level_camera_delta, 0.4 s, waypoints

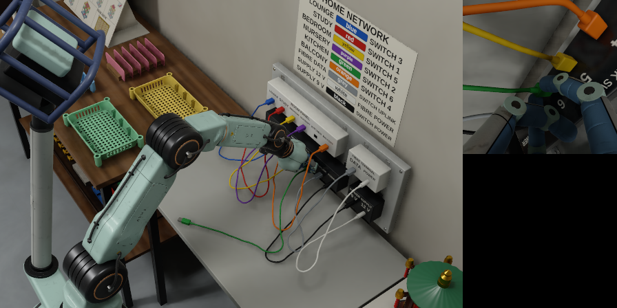R 232 1354 1329, 50 81 31, 66 -58 47, 19, tips 0 28 102, 12 2 144, -13 1 144. Base. Camera 1465, 0 70 72, 100 -1 0

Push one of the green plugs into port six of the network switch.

R498500499500500500514t500500500i510506498m490506498 B500500500
